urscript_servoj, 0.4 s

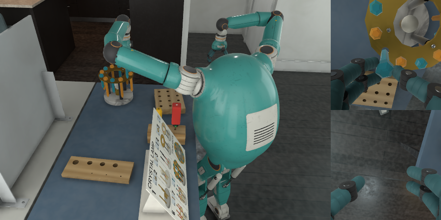R joints 113 80 -82 129 108 -84 2, 361 -199 216, 0 0 -100, 34 94 0, 58, tips 0 -38 145, 12 37 147, -12 36 147. L joints 110 79 -81 89 -73 95 17, 510 328 264, 0 0 -100, 95 -30 0, 14, tips 0 16 145, 12 -17 146, -12 -13 145. Torso joints 455. Base. Camera -744 786 933, 69 -40 -60, -48 -87 2
servoj([1.9696, 1.3929, -1.4246, 2.2551, 1.8894, -1.4619, 0.0424]) # right
rq_move(139) # right
set_thumb([0.000, -0.038, 0.145]) # right
set_index([0.012, 0.037, 0.147]) # right
set_middle([-0.012, 0.036, 0.147]) # right
servoj([1.9252, 1.3800, -1.4181, 1.5579, -1.2779, 1.6508, 0.2958]) # left
rq_move(227) # left
set_thumb([0.000, 0.016, 0.145]) # left
set_index([0.012, -0.017, 0.146]) # left
set_middle([-0.012, -0.013, 0.145]) # left
set_torso([0.455])
set_base([0.000, 0.000, 0.0000])

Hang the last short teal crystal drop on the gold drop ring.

servoj([1.9669, 1.3921, -1.4261, 2.2551, 1.8880, -1.4603, 0.0419]) # right
rq_move(138) # right
set_middle([-0.012, 0.037, 0.147]) # right
servoj([1.8027, 1.3779, -1.4489, 1.6185, -1.3300, 1.5058, 0.3112]) # left
rq_move(255) # left
set_thumb([0.000, 0.006, 0.141]) # left
set_index([0.012, -0.006, 0.142]) # left
set_middle([-0.012, -0.008, 0.144]) # left
set_base([0.000, 0.000, 0.0001])
